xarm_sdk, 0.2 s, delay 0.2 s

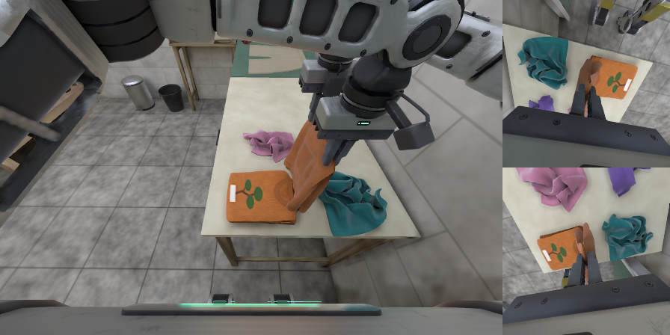R 482 -163 1075, 0 0 -100, 0 -100 0, 7. L 339 -162 1074, 1 0 -100, 0 100 0, 7. Base. Head 0 52. Camera 115 0 1331, 62 0 -79, 0 -100 0
right.set_servo_cartesian([482.4, -162.5, 1075.4, -179.9, -0.1, -0.1])
right.set_gripper_position(54)
left.set_servo_cartesian([339.1, -161.8, 1073.7, -180.0, 0.3, 179.7])
left.set_gripper_position(53)
base.move(0.0, 0.0, 0.0)
head.move(0.1, 52.0)

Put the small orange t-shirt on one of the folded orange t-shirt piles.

right.set_servo_cartesian([483.1, -182.1, 1044.7, -179.9, -0.1, 0.1])
right.set_gripper_position(38)
left.set_servo_cartesian([340.2, -181.7, 1044.0, -180.0, 0.3, 179.9])
left.set_gripper_position(35)
base.move(0.0, -0.1, 0.0)
